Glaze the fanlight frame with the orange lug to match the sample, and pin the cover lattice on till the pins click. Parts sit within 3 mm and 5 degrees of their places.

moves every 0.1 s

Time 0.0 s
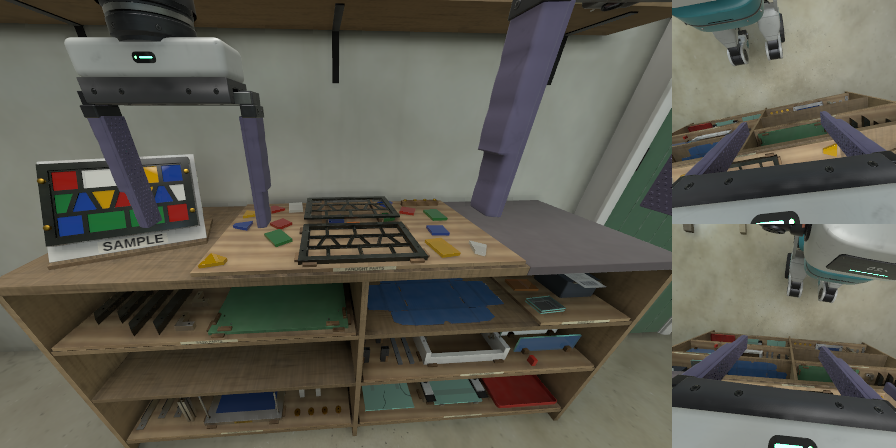C526 R546518290500600500400500500128e596480243 L460531312500600500400500500128e413481256 E500526

hold
E500510
E500533
E500560
E500576
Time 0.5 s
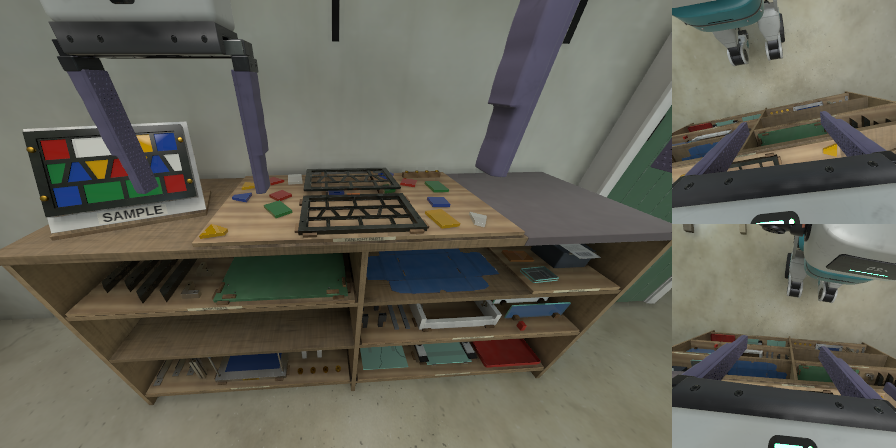C535 R546514291500600500400500500128e596476244 L460527313500600500400500500128e413477257 E500535

E499569
hold
hold
hold
hold
hold
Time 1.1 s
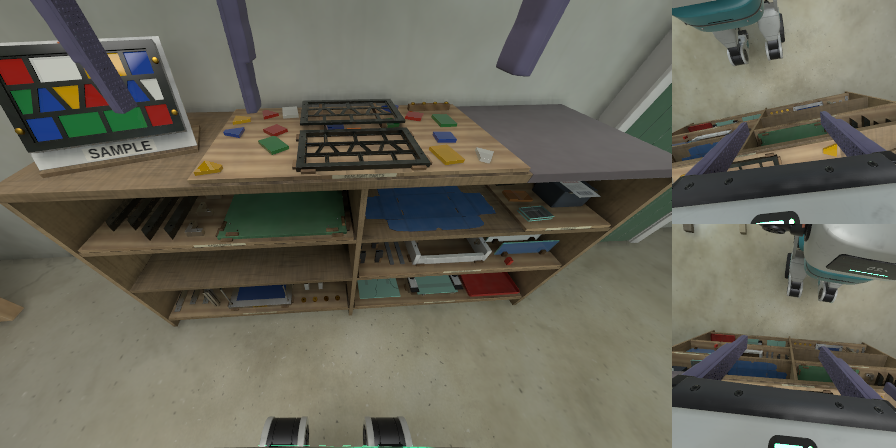C546 R546510293500600500400500500128e596472246 L460523314500600500400500500128e413473258 E500546

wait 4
R500501500e502497500 L500501500e498497500
Re503495500 Le497494500
Re504493500 Le497492501
Re505492500 Le496491501
Re505490500 Le496489501
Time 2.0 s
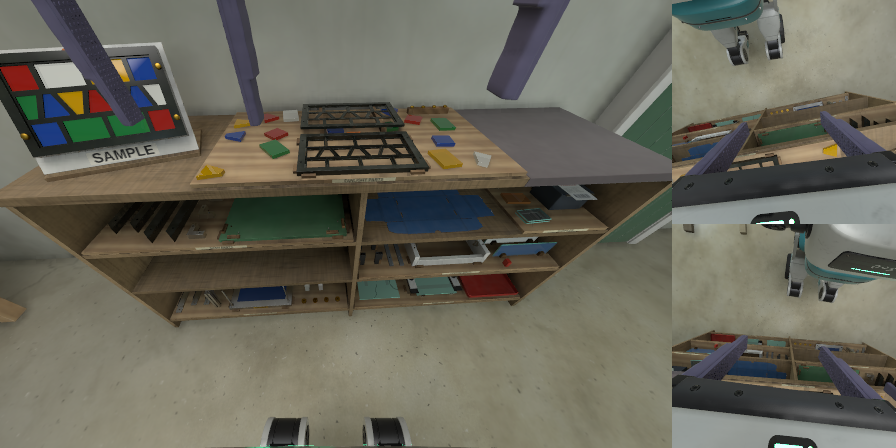C546 R546514293500600500400500500128e598473246 L460527314500600500400500500128e412474259 E500546

Re506489500 Le496488501
Re506488501 Le495487501
Re507486501 Le495485502
Re507485501 Le495484502
Re507485501 Le495484503
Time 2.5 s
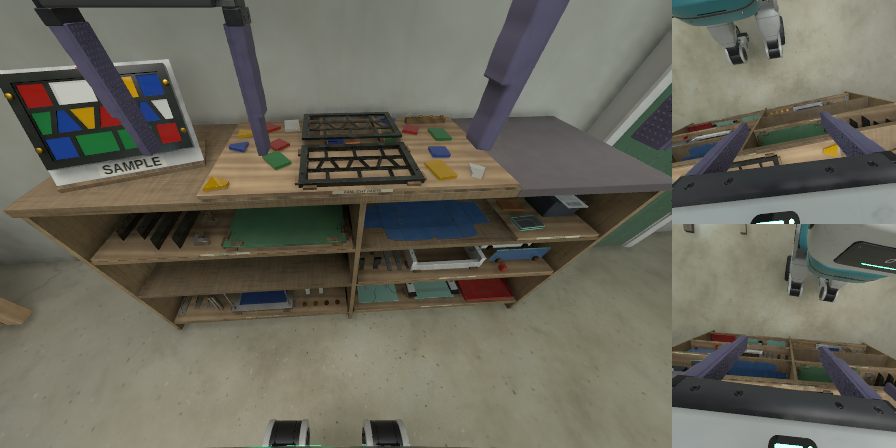C546 R546523293500600500400500500128e601475246 L460536314500600500400500500128e409475260 E500546

Re506485501 Le495484503
Re506484502 Le496484503
Re506484502 Le496483503
Re506484502 Le497483503
Re505484502 Le497483504
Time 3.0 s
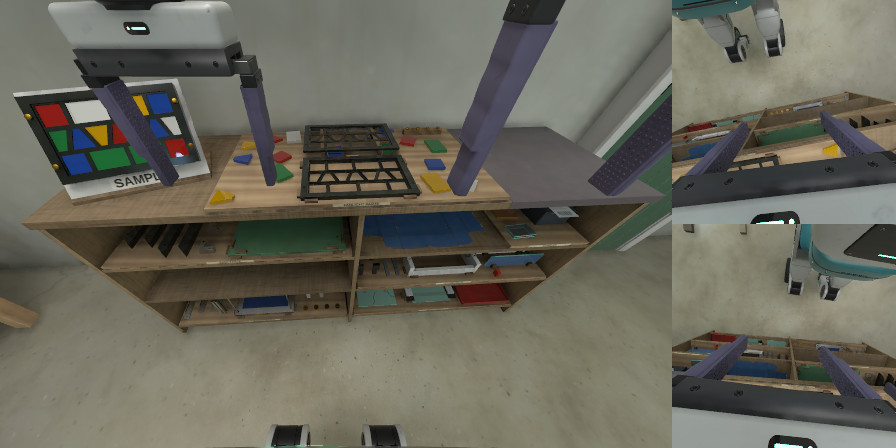C546 R546534293500600500400500500128e604478247 L460548314500600500400500500128e407477261 E500546

Re505484503 Le497484504
Re504484503 Le497484504
Re504484503 Le498484504
Re504484503 Le499483504
Re503484503 Le499483505
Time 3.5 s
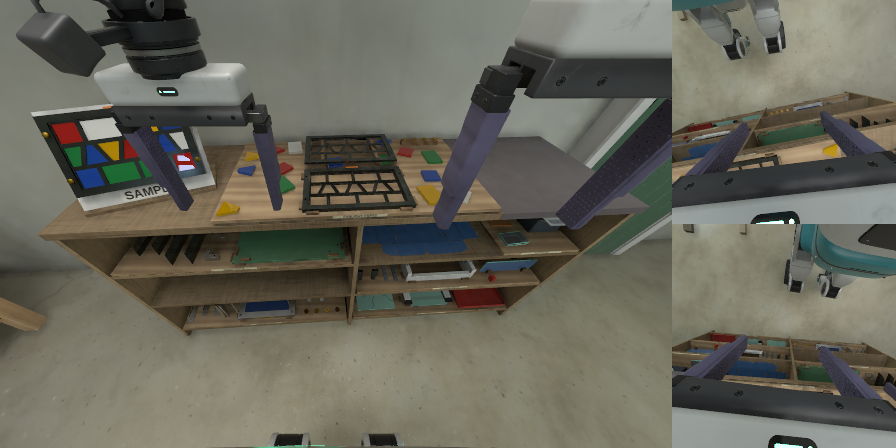C546 R546546293500600500400500500128e607480249 L460559314500600500400500500128e406479264 E500546

Re502485503 Le499486505
R500499500e502488503 Le499489504
Re502491502 L500499500e499491503
Re501493502 Le500492502
hold
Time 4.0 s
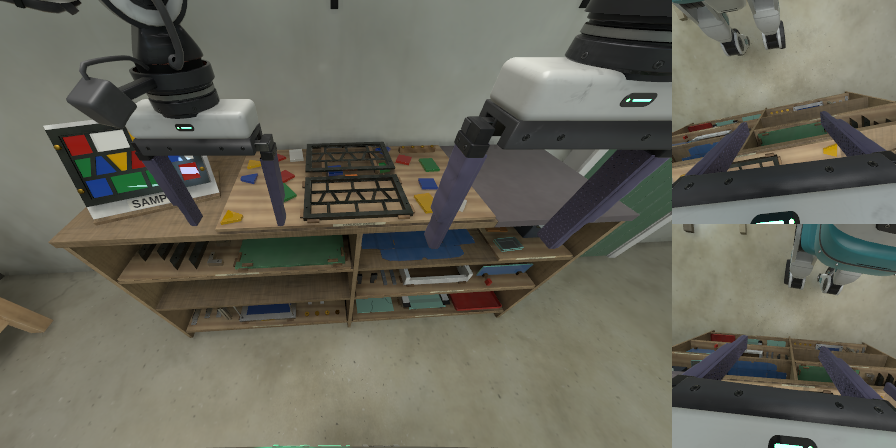C546 R546553293500600500400500500128e608482250 L460567314500600500400500500128e406481266 E500546

R500499500e500496501 Le500496501
hold
hold
hold
hold
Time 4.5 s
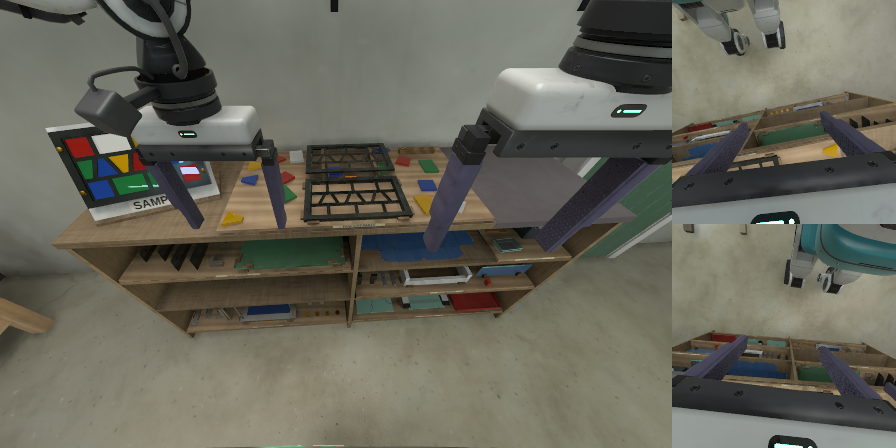C546 R546555293500600500400500500128e608482250 L460568314500600500400500500128e406481266 E500546

B500500498
B500500489
B500500474
R501500500 B500500457
B500500444
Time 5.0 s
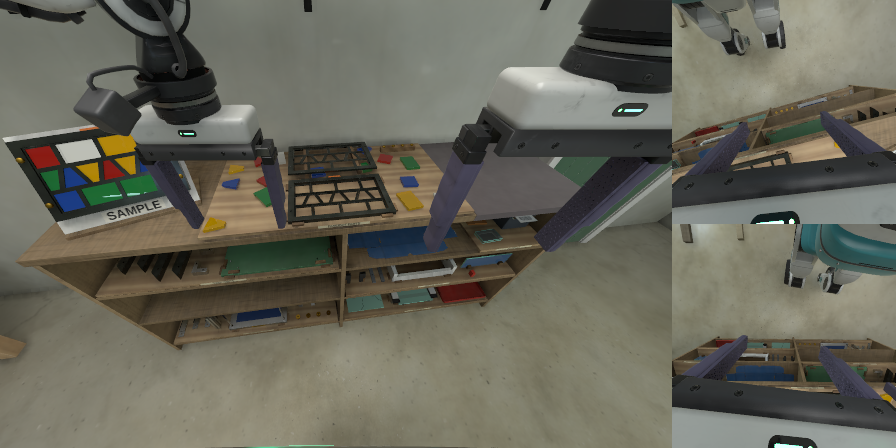C546 R546554293500600500400500500128e607482253 L460568314500600500400500500128e405481264 E500546

L501499500 B500500437
B500500436
L501500500 B500500440
B500500449
B500500464
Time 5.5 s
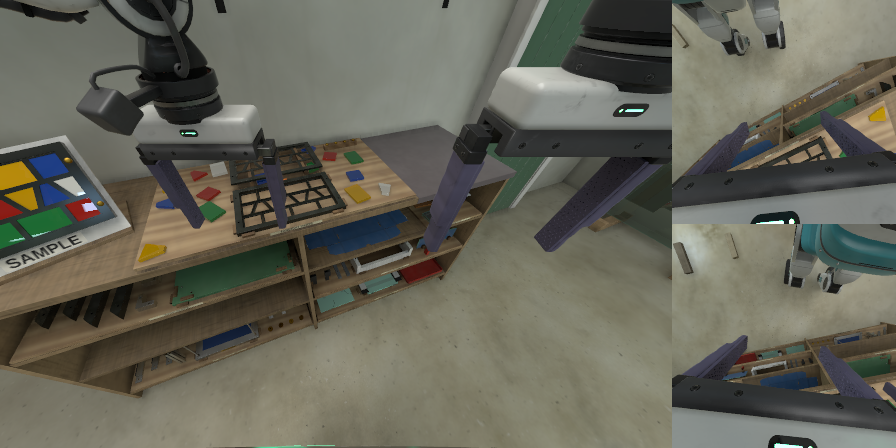C546 R546554293500600500400500500128e607482252 L461568314500600500400500500128e405481265 E500546

L499500500 B500500482
L498500500 B503500495
L498500500 B511500501
B521500501
B532500501
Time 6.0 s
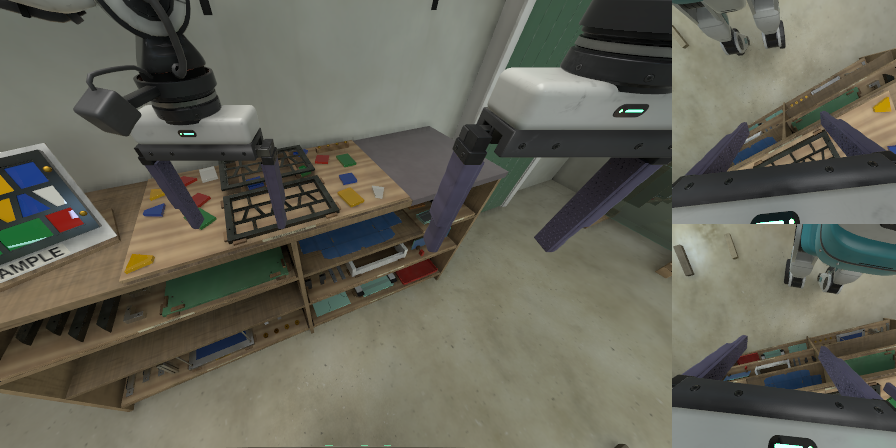C546 R546554293500600500400500500128e608482249 L460567314500600500400500500128e406481265 E500546

B542500500
B550500500
B556500500
B561500501
B565500501
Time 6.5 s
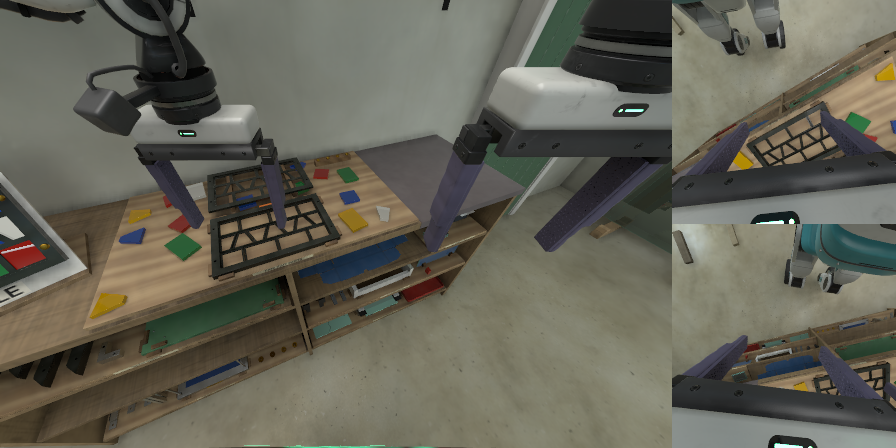C546 R546554293500600500400500500128e608482247 L460568314500600500400500500128e406481263 E500546

B566500501
B566500500
B564500500
B560500501
B554500501
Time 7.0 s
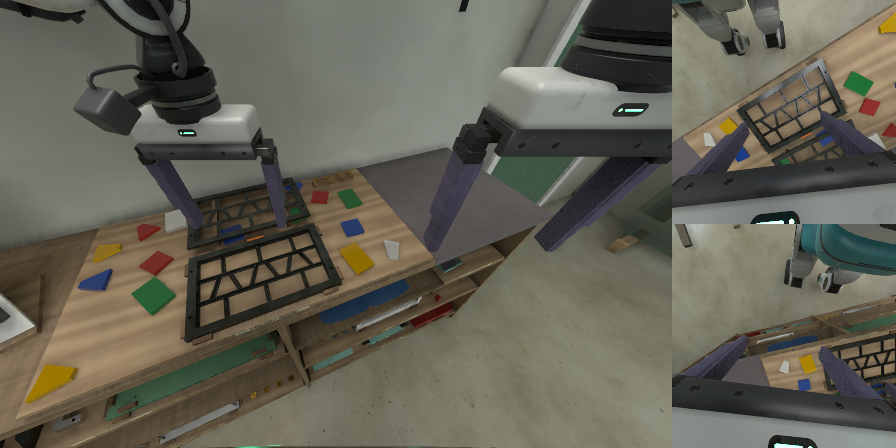C546 R546554293500600500400500500128e608482247 L460568314500600500400500500128e406481263 E500546

B548500500
B540500500
B530500500
B520500500
B510500501
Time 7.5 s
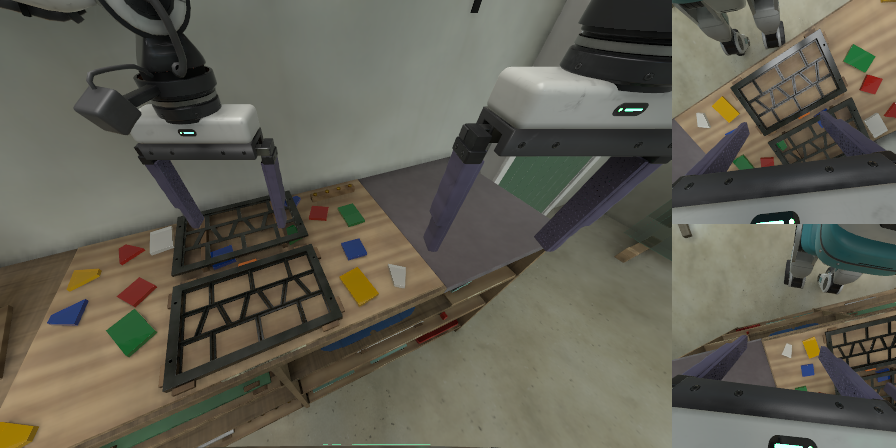C546 R546554293500600500400500500128e608482249 L460568314500600500400500500128e406481265 E500546

B502500506
B499500517
B499500532
R498500501 L498500500 B500500546
B501500557
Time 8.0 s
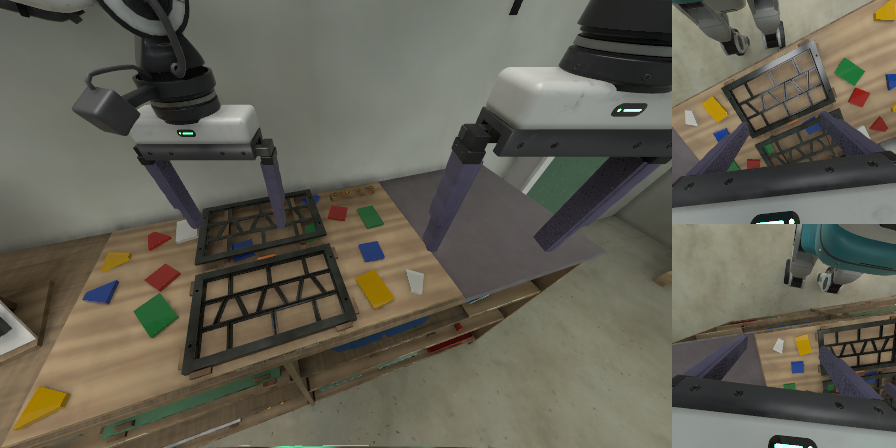C546 R546554293500600500400500500128e608482248 L460568314500600500400500500128e407481268 E500546

B501500565
B500500570
B500500571
B500500567
B500500560
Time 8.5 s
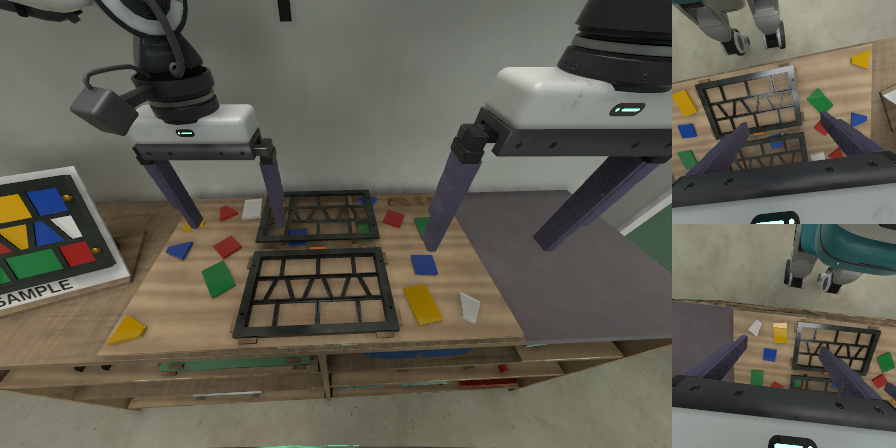C546 R546554293500600500400500500128e607482251 L460568314500600500400500500128e405481266 E500546

B500500551
B500500539
B500500524
R501500500 L501500500
hold
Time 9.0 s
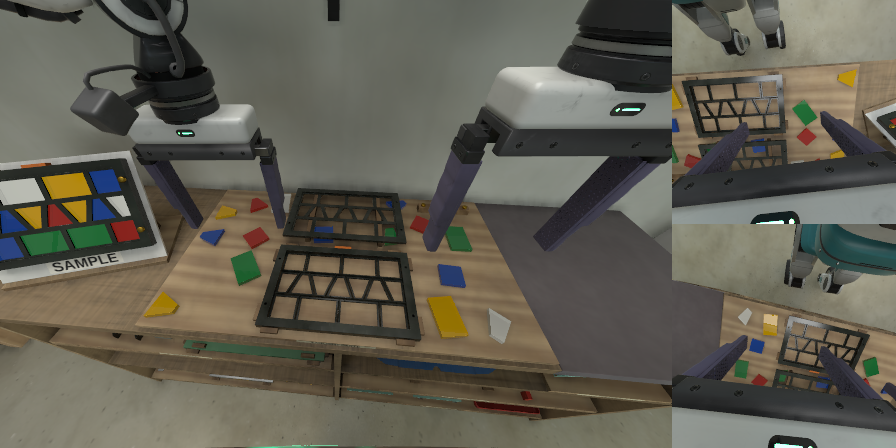C546 R546554293500600500400500500128e607482251 L460568314500600500400500500128e405481266 E500546

hold
hold
L500500501
hold
hold
L500501501500500500460
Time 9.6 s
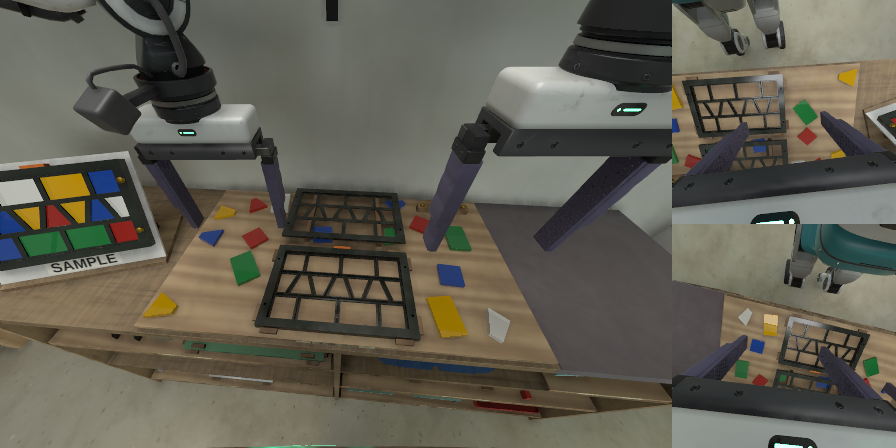C546 R546554293500600500400500500128e608482250 L460567314500600500400500500128e406481266 E500546

L497506506500497500460e497507506
L494513512500493500460e493515513
L490522521500489500500e490524520
L487530528500486500500e489532525
L485536533500483500500e489538526
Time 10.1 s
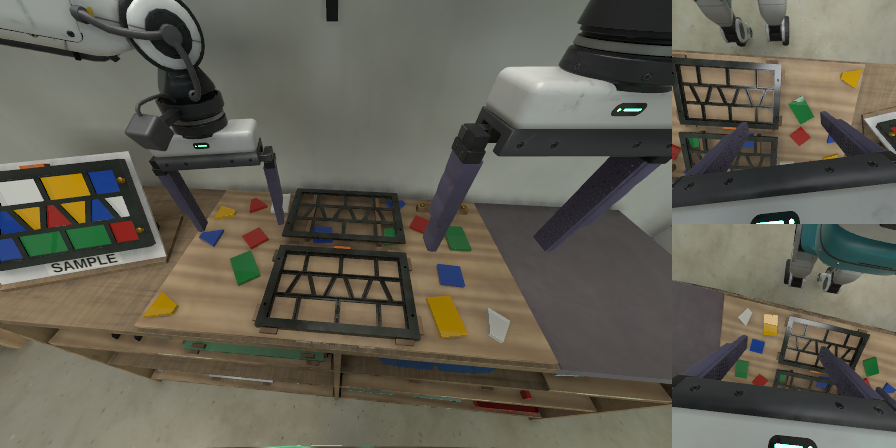C546 R546554293500600500400500500128e608482251 L456577323500600499401500484128e402492275 E500546

L484538535501481500500e492540524
L484538536501481500460e498533520
L484538536501482500468e502530519
L485538535502482500500e504530518
L486538533502483500500
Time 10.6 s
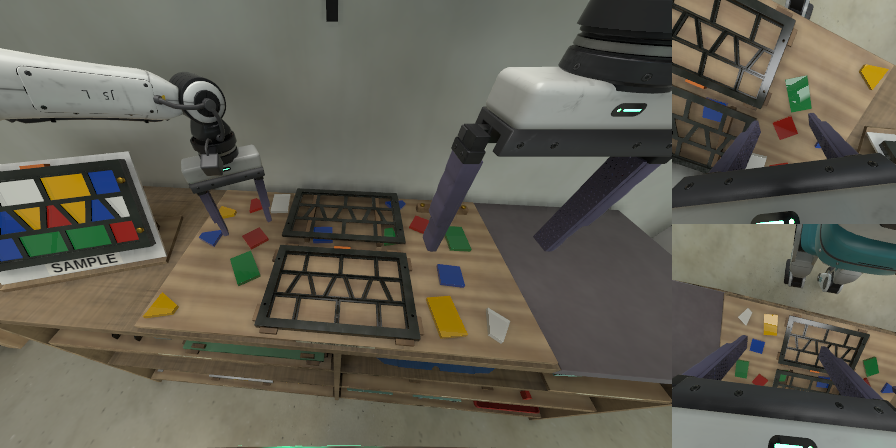C546 R546554293500600500400500500128e608482250 L448598342500600499413500451076e402511287 E500546

L488535528501486500500
L490532522501489501500
L494526514501493501500
L498518507501497500500
L500509503
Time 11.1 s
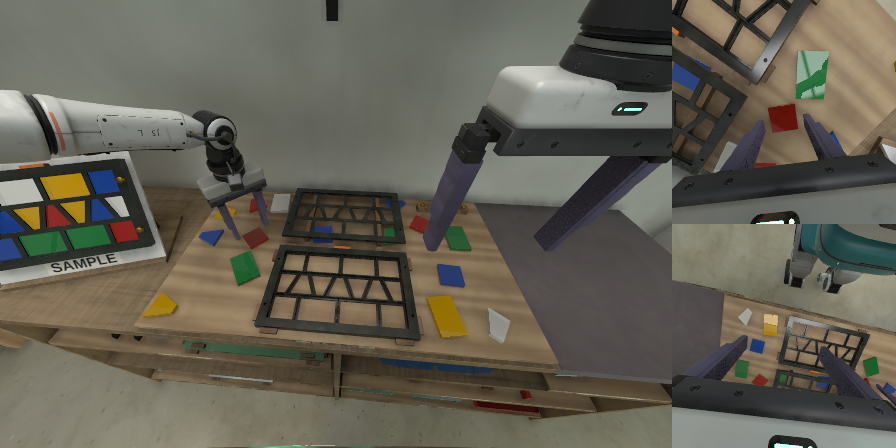C546 R546554293500600500400500500128e608482250 L443613352500600499423499436069e406521292 E500546

hold
L500499500501500500500
L500499500
L500501500
L500507500
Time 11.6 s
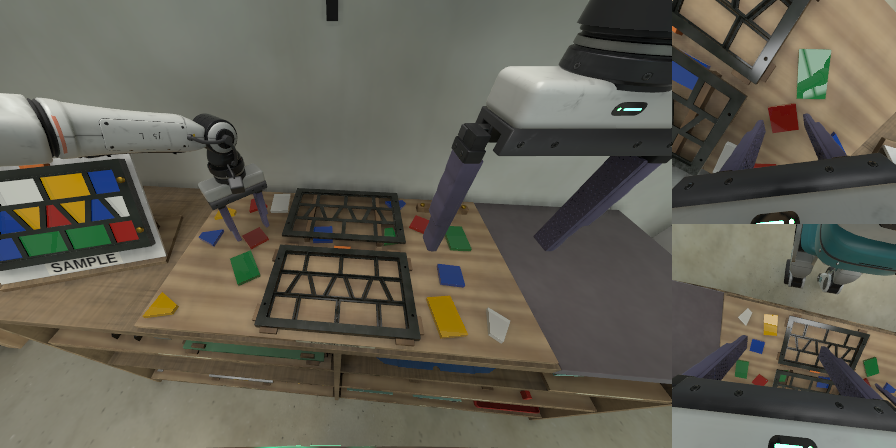C546 R546554293500600500400500500128e608482251 L443614352500600500423500436069e406521292 E500546

L500513500
L500515501
L500514500
L500508500
hold
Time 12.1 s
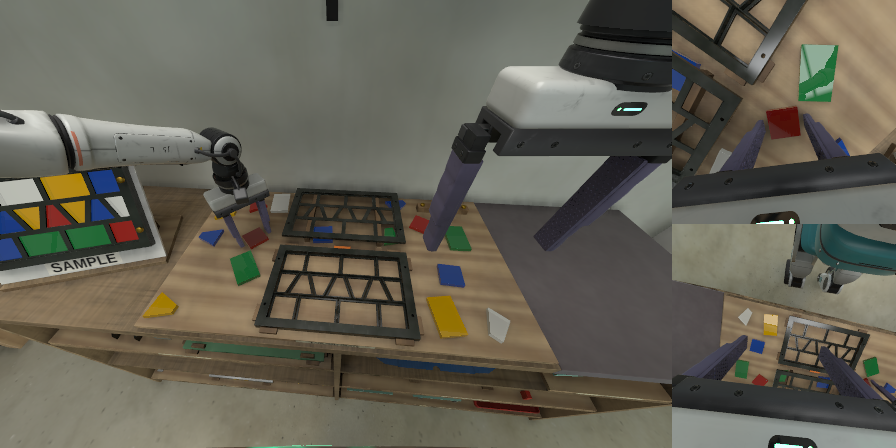C546 R546554293500600500400500500128e608482250 L443621352500600500423500436069e407525293 E500546

hold
L500500500500500500470
hold
hold
hold
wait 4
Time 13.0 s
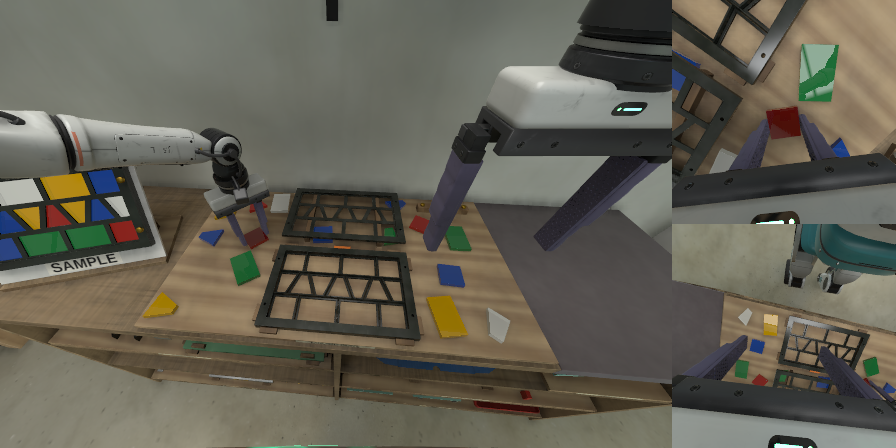C546 R546554293500600500400500500128e608482250 L443621352500600500423500436054e407525293 E500546

R504509505500501500460e505508507 L500493500
R509519510500501500460e511517514 L500485500
R514531516500502500460e516528520 L503477499500502500500
R518540522500503500500e518536523 L507474496500505500500
R521546525500504500460e516533519 L517478489500512500500
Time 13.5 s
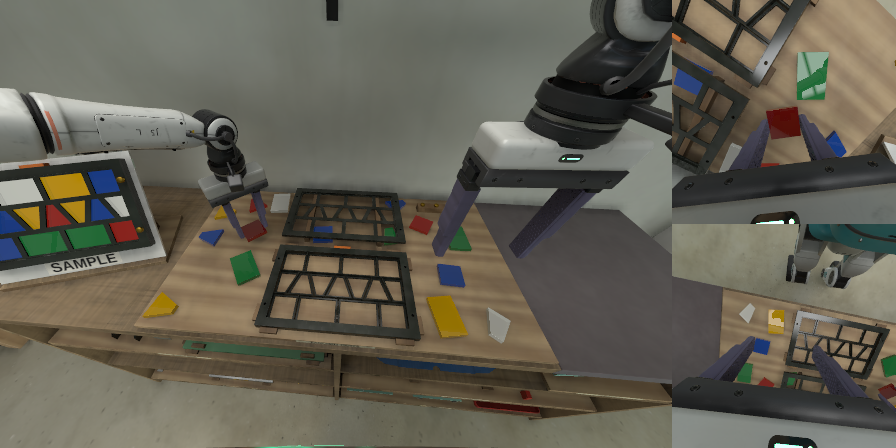C546 R552569301500600499400500504092e614493259 L445611351500600501420500441054e406520292 E500546

R522548527501504500466e513532516 L527485482500520500500
R522549527501504500500e512533514 L534492477500525500500
R523549527501504500500e511536513 L537498475499527500500
R523549527501504500500e508531511 L538501475499527500500
R521548526501504500500e505529511 L537503476499526500500
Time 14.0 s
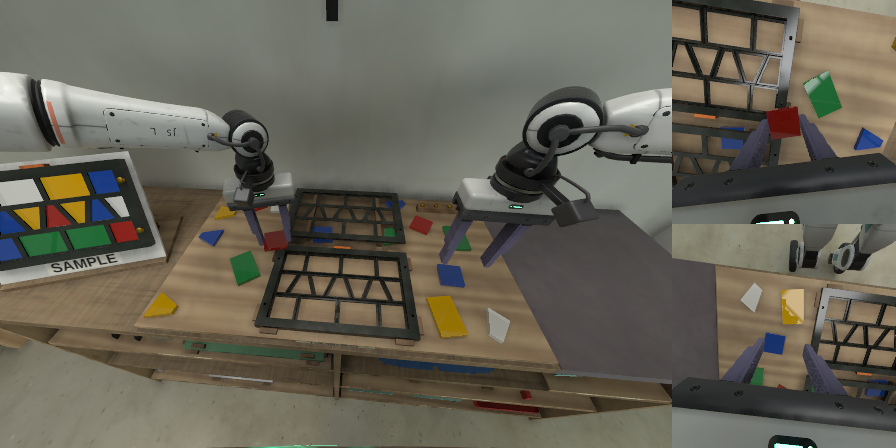C546 R565597315500600499401500511069e619511267 L464609338500600500401500485054e409516292 E500546

R518545522501503500500e503528510 L531506479500523500500
R514541517501502500500 L524511484500518499500
R509531511 L514513490499510499500
R504521506501501499500 L506511496499504500500
R501511503 L501506499500501500500
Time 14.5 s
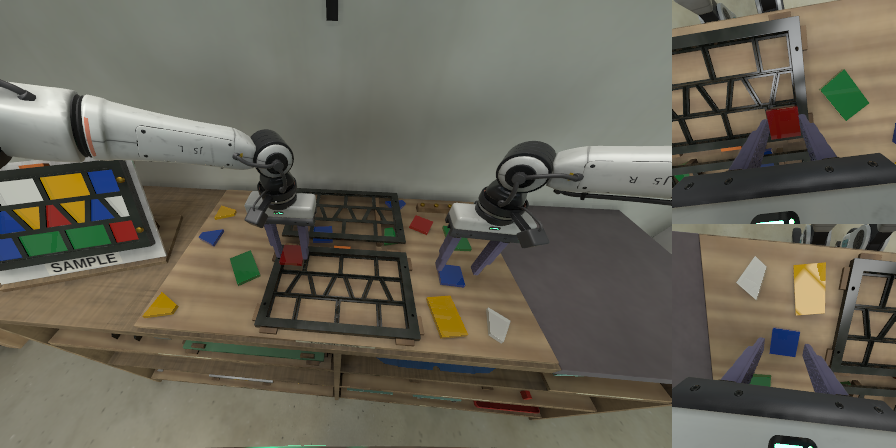C546 R570614322500600499401500515069e620521271 L473614332500600500400500508054e414518295 E500546

R500503501 L500502500
hold
L500500499500500500500
hold
R500501500 L500500500
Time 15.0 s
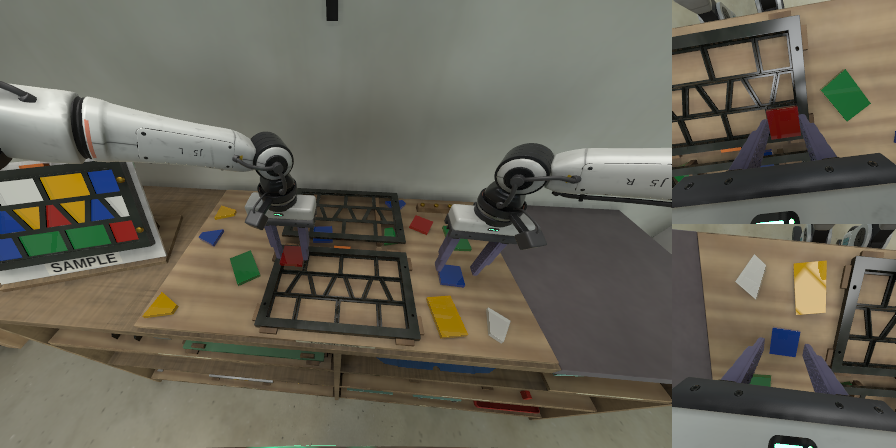C546 R570614322500600500401500515069e619522272 L473614332500600500400500508054e414518295 E500546

R500507500 L500504500
R500514500 L500508500
R500516501 L500510500
R499513501 L500509500
R499508500 L500505500
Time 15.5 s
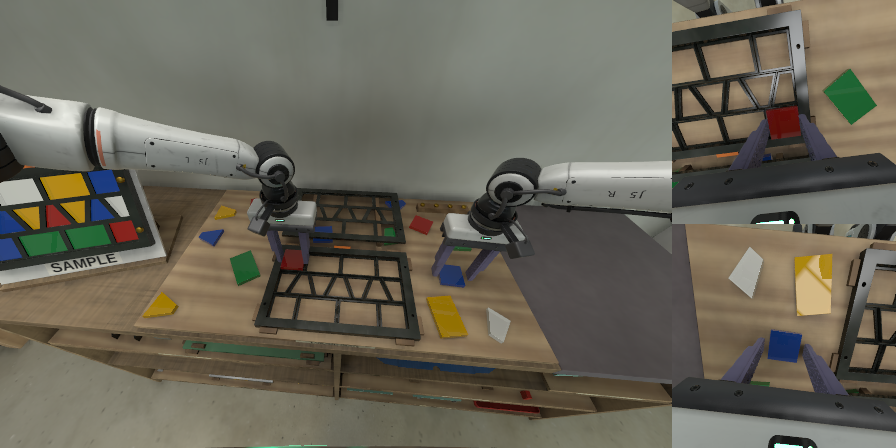C546 R570621322501600500401501515069e619524273 L473618332500600500400500508054e415520296 E500546

hold
R500500500
R500499500500500501470 L500500500500501500512
hold
L500500500500500500500
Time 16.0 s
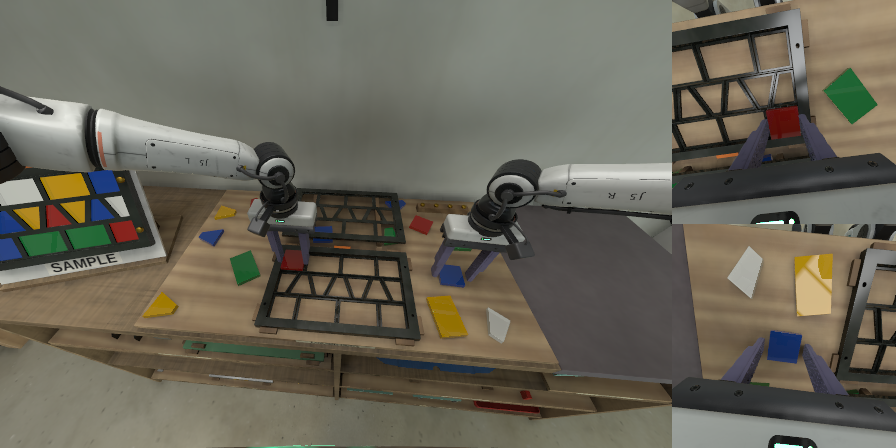C546 R570621322500600500401500515069e619525273 L473618332500600500400500509054e415520296 E500546

hold
hold
hold
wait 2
R500491500 L500493500
R499482500 L499485500500499500504
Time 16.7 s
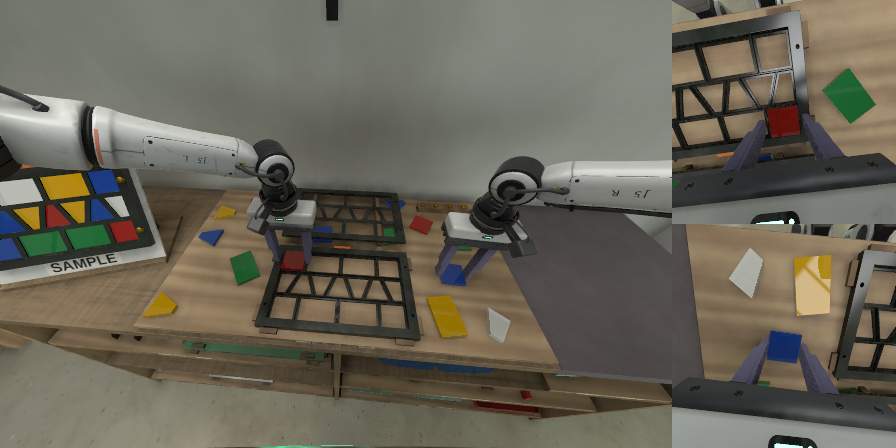C546 R570618322499600500401500515054e619524273 L473616332500600500400500508066e415520296 E500546

R492474501 L492478499500496500500
R482473502500499500500 L483477498500491500500
R468479504500498500500 L470484497500483500500
R456489506500497499500 L459493495500477500500
R449497507 L454498495500475500500
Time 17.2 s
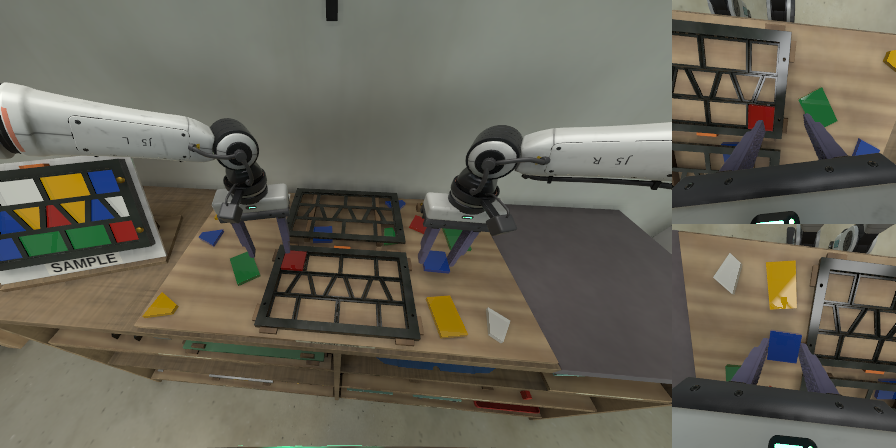C546 R554608324501600500401501512054e612519279 L458608330500600501402500480070e404515289 E500546

R448501508500498500500 L455501495499475500500
R453505507500497501500 L462507495499478500500
R461509506e470502520 L471511496500483500500e479511488
R475513503501499501500 L482513498500490501500e487512494
R487513502 L491512499500496501500
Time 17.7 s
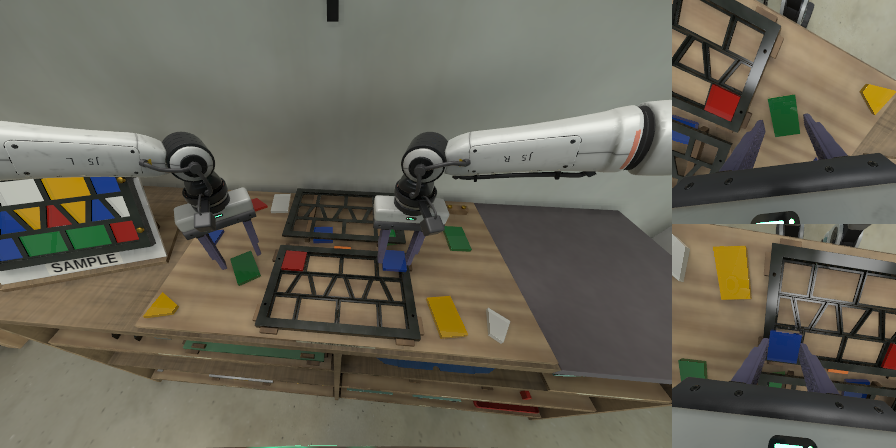C546 R534613327500600500400500509054e596520291 L443613328500600500413500450070e391518281 E500546

R496508501 L498507500
R500502500
hold
hold
R500504500 L500507499
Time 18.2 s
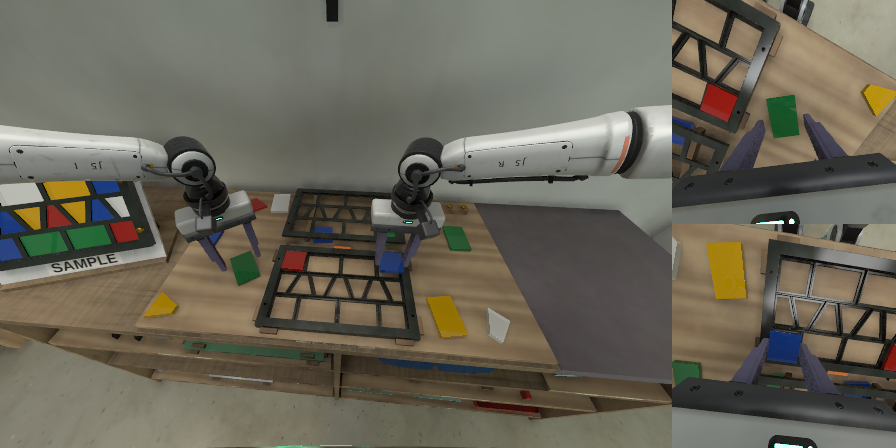C546 R533614327500600500400500509054e594521292 L442614329500600501413500450070e390519282 E500546

R500509500 L501514499
R500511501500499500500 L501516499
R500509501 L501513500
R500505500 L501508499
hold
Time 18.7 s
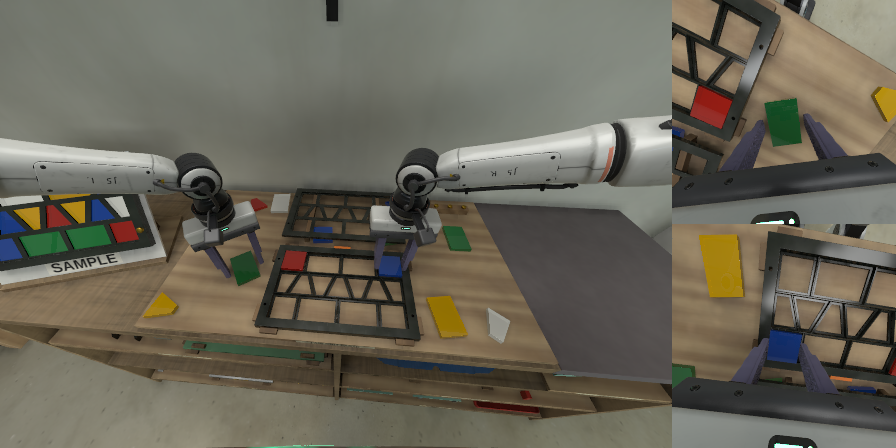C546 R533619327500600500400500508054e594524293 L443621328500600500413500450070e391522283 E500546

hold
R500500500500500500512 L499500500500500500470
hold
hold
hold
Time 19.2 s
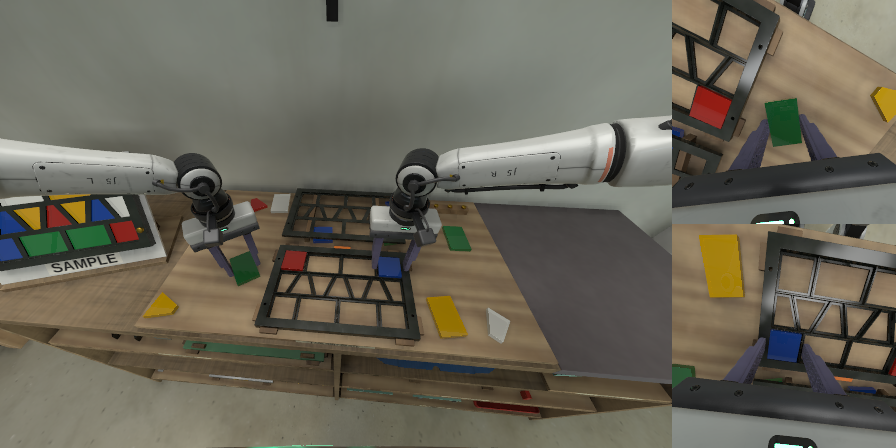C546 R533619327500600500400500508066e594524293 L442621328500600500413500450054e391522283 E500546

hold
hold
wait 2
R500490500 L500490500
R502481501500500500504 L501480499500499500500
R515477507 L509472495500495500500
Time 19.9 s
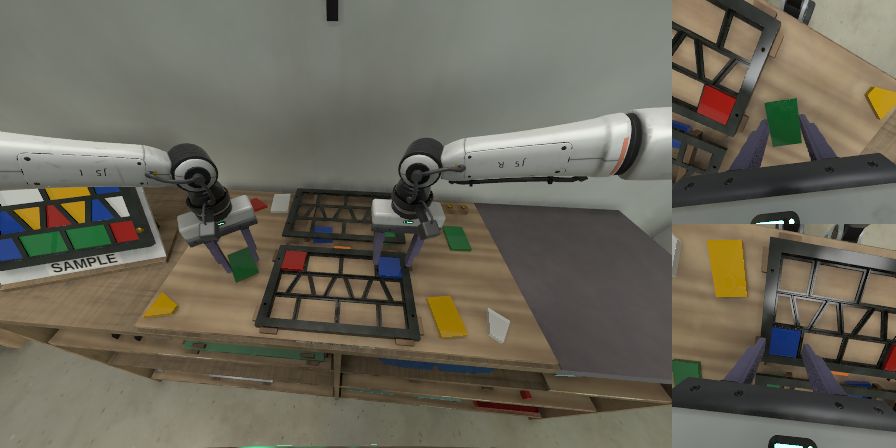C546 R534614328500600500400500508066e595522292 L443615327500600500414500449054e390521282 E500546

R529479513 L519472489499489500500
R541486520 L533480482500481500500e514482505
R548494523 L544491475500475500500e522483511
R551499524 L549497472500472500500e529486515
R552500525 L550499472499470499500e533489516
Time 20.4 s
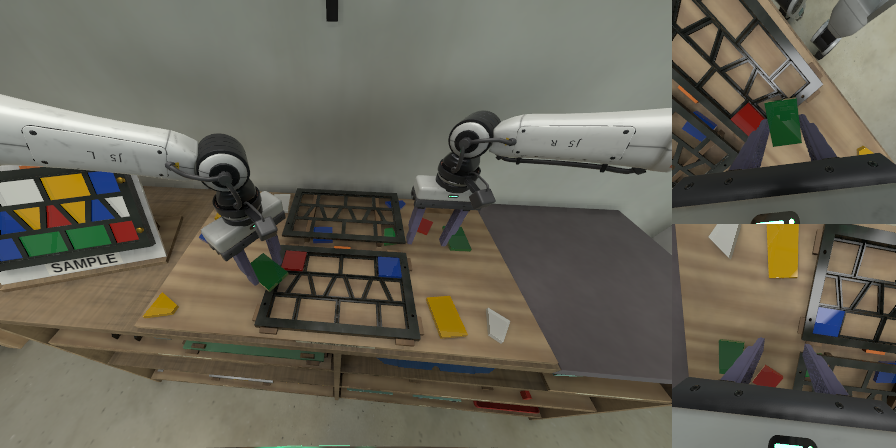C546 R558608339499600500400499508070e605522285 L464608316499600500443500418054e399512286 E500546

R552501525500499499500 L550500471500470499500e536489515
R551502524 L549500472500471499500e539490514
R546506521 L545504474500473499500e539493513
R539509519 L538509478500477499500e536498511
R526512513 L525513485500485499500e526502508
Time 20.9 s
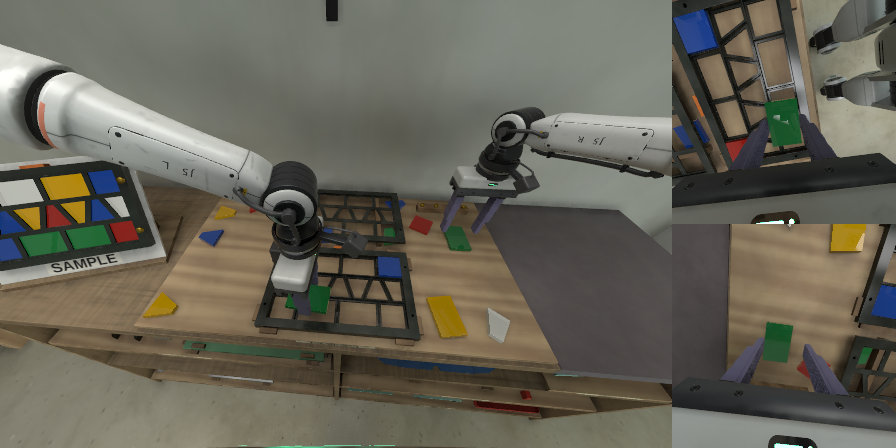C546 R583611351500600500400500507070e609526283 L487611302499600500487500401054e420507293 E500546

R513513507 L513513493500492499500
R504509503 L504508498
L501503499
R500500500
hold
R500501500 L500500500
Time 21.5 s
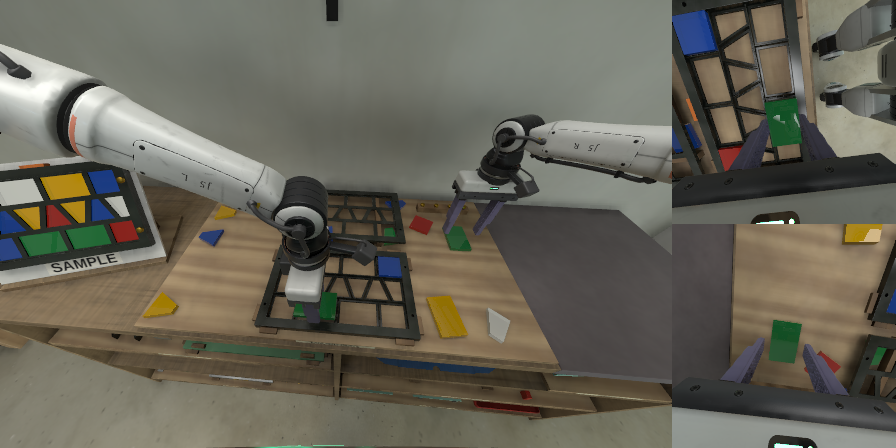C546 R585614352500600500400500507070e609528284 L490614301500600500492500400054e425509295 E500546

R500507500 L500504501
R500513500 L500508501
R499515500 L501510501500499500500
R499513500 L501509501
R500508500 L500505500
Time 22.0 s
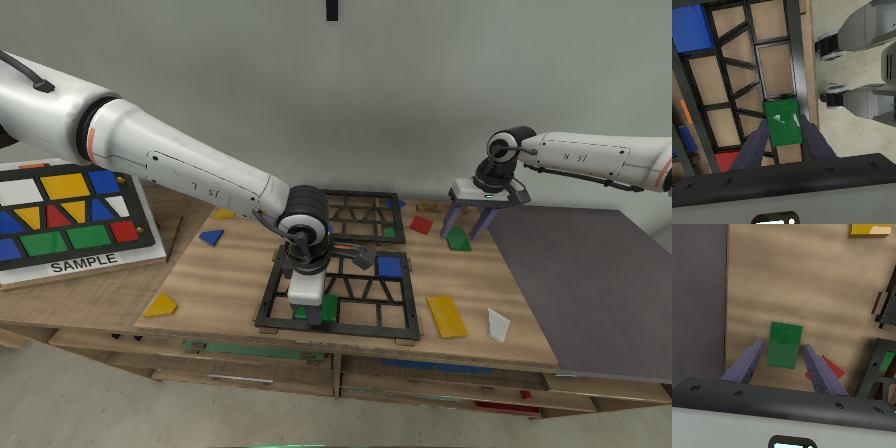C546 R585620352500600500400500507070e609531284 L490618301500600500492500400054e426511296 E500546

hold
hold
R500500500500500500470 L500500500499500500511
hold
L500500500500500500500
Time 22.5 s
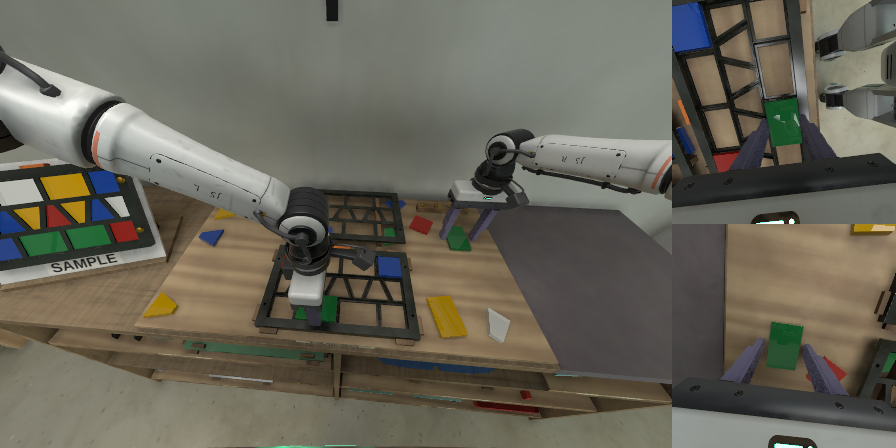C546 R585621352500600500400500507067e609531284 L490619301500600499492499400054e426512296 E500546

hold
hold
hold
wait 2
R500490500 L500491500
R499480499500501500500 L498483500500499500505
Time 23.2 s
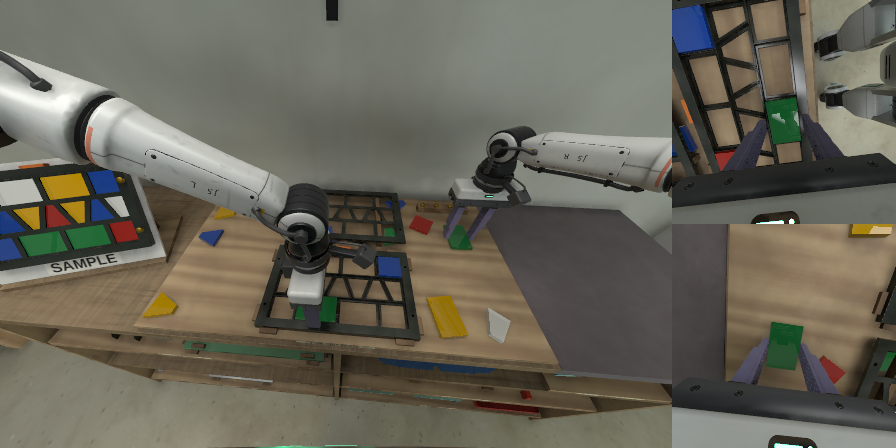C546 R585618352500600500400500507054e609531284 L490616301500600500493500400065e425511296 E500546

R493472495500505500500e503482494 L488478500500494500500
R484472488500510500500 L475478500500488500500
R471479479500517500500 L462485501500482500500
R461490471499524500500 L453493500500477500500e459491479
R456497468499527501500 L449498500499475500500e456496476
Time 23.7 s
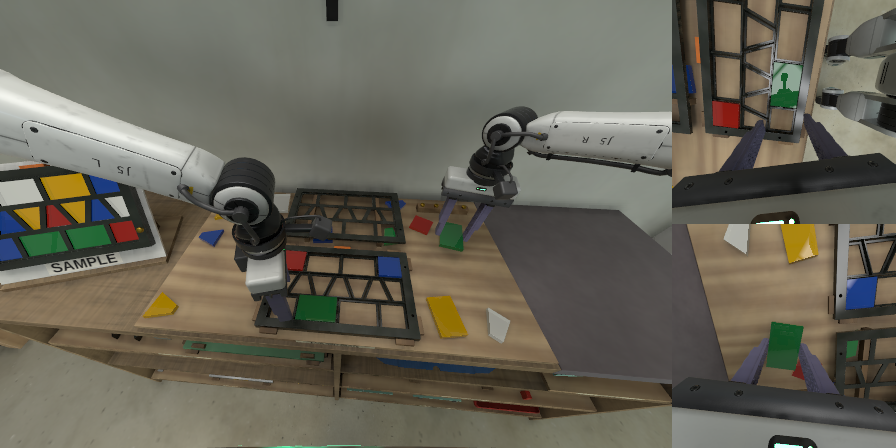C546 R573608344501600501405501532054e611522281 L474608301501600500519500402070e409505288 E500546

R454499467499528501500 L448500500499474500500e449511475
R453499466499529501500 L447500501500474501500e445524473
R453499466500529501500 L447501501500474501500e447528468
R454500466500529501500 L447501500500474501500e454527464
R454500465499530500500 L447500500500474501500e459528460
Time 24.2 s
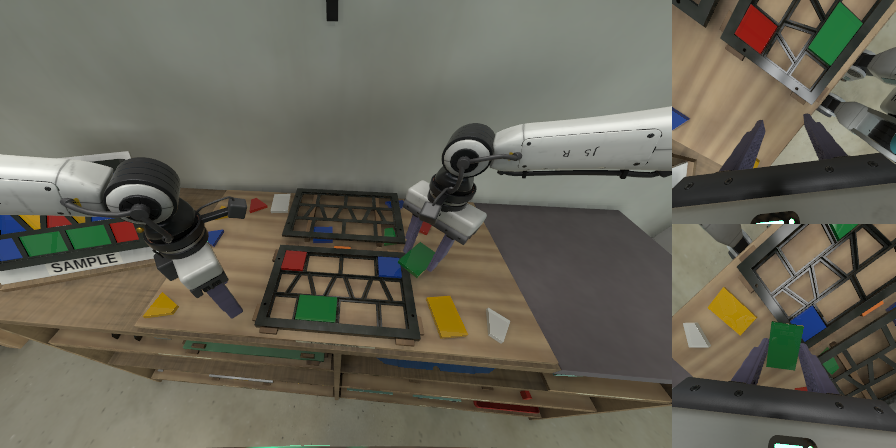C546 R545608323500600501440500580054e606517283 L443608301501600500567499426070e381516271 E500546

R453500466499530500500 L447500501500474501500e466525459
R454500466500529501500 L446501501499475501500e472524459
R455500467500529501500 L447501501499475501500e478524461
R456501467499528501500 L450502501500475501500e484519464
R459505470499526501500 L455506501500478501500
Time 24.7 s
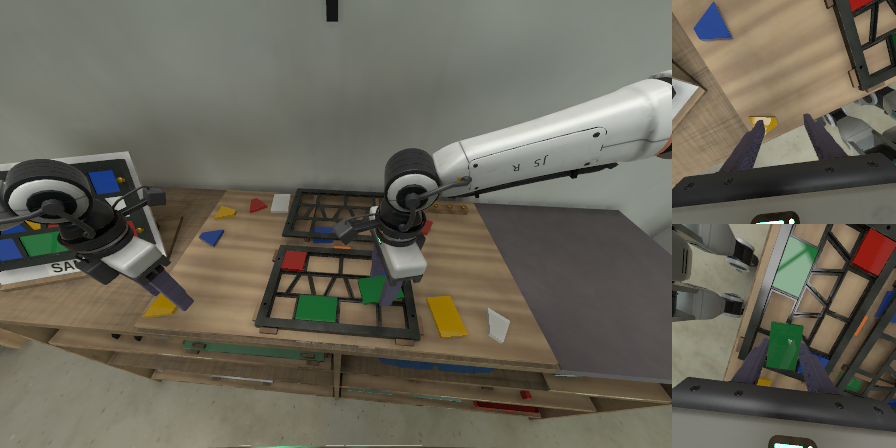C546 R521609305500600500489500599054e589510291 L415609302501600500594499465070e366529248 E500546

R466509475500522501500 L463510501500482501500
R478512484500514501500 L476513500500489501500
R488513492500507501500e485502505 L488512500500495501500
R496508497500503500500 L496507500500498501500
R500502500500501500500
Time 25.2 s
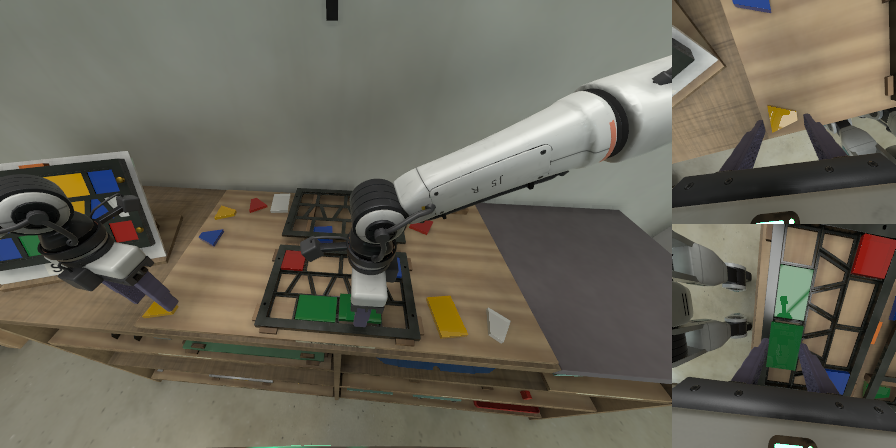C546 R512614299500600500508500600054e578510295 L405614302501600500598499480070e364533241 E500546

hold
R500500500
L501501501
R499504500 L500507501
R500509501 L500513501
